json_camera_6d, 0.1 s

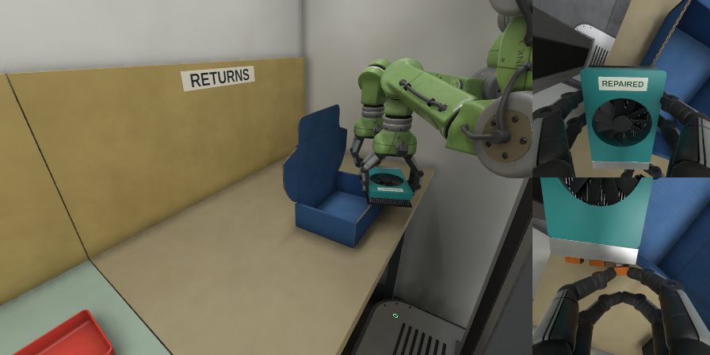R 315 -42 796, 6 91 42, -99 1 11, 12, tips 19 -13 145, 18 15 145, -18 5 141, -18 -3 141. L 313 22 655, 7 91 42, -96 -5 26, 89, tips 19 54 147, 18 -51 147, -18 -51 146, -18 54 147. Base. Camera 1207, -7 -91 -41
{"right": {"position": [0.315, -0.042, 0.796], "rotation": [-0.098, 0.423, -0.901, -0.993, 0.011, 0.114], "gripper": 0.012, "thumb": [0.019, -0.013, 0.145], "index": [0.018, 0.015, 0.145], "middle": [-0.018, 0.005, 0.141], "ring": [-0.018, -0.003, 0.141]}, "left": {"position": [0.313, 0.022, 0.655], "rotation": [-0.256, 0.420, -0.871, -0.964, -0.050, 0.260], "gripper": 0.089, "thumb": [0.019, 0.054, 0.147], "index": [0.018, -0.051, 0.147], "middle": [-0.018, -0.051, 0.146], "ring": [-0.018, 0.054, 0.147]}, "base": [0.000, 0.000, 0.000]}

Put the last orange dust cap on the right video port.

{"right": {"position": [0.314, -0.039, 0.791], "rotation": [-0.101, 0.421, -0.902, -0.993, 0.010, 0.116], "gripper": 0.000, "thumb": [0.019, 0.027, 0.116], "index": [0.017, -0.040, 0.094], "middle": [-0.018, -0.039, 0.100], "ring": [-0.018, 0.038, 0.101]}, "left": {"position": [0.313, 0.021, 0.655], "rotation": [-0.257, 0.420, -0.870, -0.964, -0.051, 0.260], "gripper": 0.074, "thumb": [0.019, 0.020, 0.143], "index": [0.014, -0.002, 0.136], "middle": [-0.022, -0.002, 0.134], "ring": [-0.022, 0.003, 0.137]}, "base": [0.000, 0.000, 0.000]}
